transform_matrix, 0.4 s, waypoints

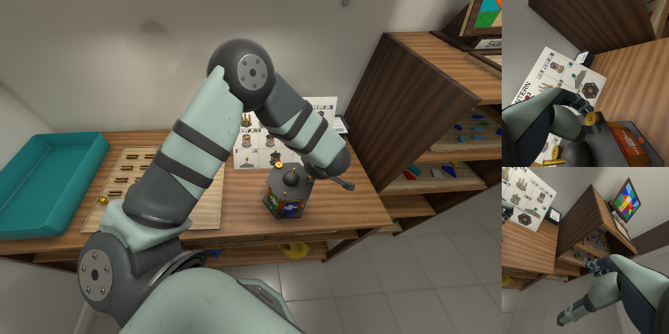R 404 -254 422, 1 0 -100, 100 0 1, 81, tips 13 -10 103, 18 89 104, 3 90 105, -11 90 102. L 524 62 169, 1 2 -100, -97 -23 -1, 21, tips 12 -21 104, 20 -54 105, 5 -56 106, -8 -34 55. Base. Head 33 53. Camera 116 39 684, 51 33 -80, 55 -84 0
right matrix: 0.001 1.000 0.007 0.404 1.000 -0.001 0.000 -0.254 0.000 0.007 -1.000 0.422; gripper: 0.081; thumb: 0.013 -0.010 0.103; index: 0.018 0.089 0.104; middle: 0.003 0.090 0.105; ring: -0.011 0.090 0.102
left matrix: 0.232 -0.973 0.006 0.524 -0.973 -0.232 0.018 0.062 -0.016 -0.009 -1.000 0.169; gripper: 0.021; thumb: 0.012 -0.021 0.104; index: 0.020 -0.054 0.105; middle: 0.005 -0.056 0.106; ring: -0.008 -0.034 0.055
base: 0.000 0.000 0.000
head: 0.578 0.920

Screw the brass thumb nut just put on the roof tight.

right matrix: 0.001 1.000 0.007 0.404 1.000 -0.001 -0.002 -0.253 -0.002 0.007 -1.000 0.422
left matrix: -0.123 -0.992 0.005 0.522 -0.992 0.123 0.016 0.062 -0.017 -0.003 -1.000 0.169; gripper: 0.003; thumb: 0.013 -0.036 0.100; index: 0.019 -0.048 0.103; middle: 0.005 -0.048 0.102; ring: -0.008 -0.034 0.052
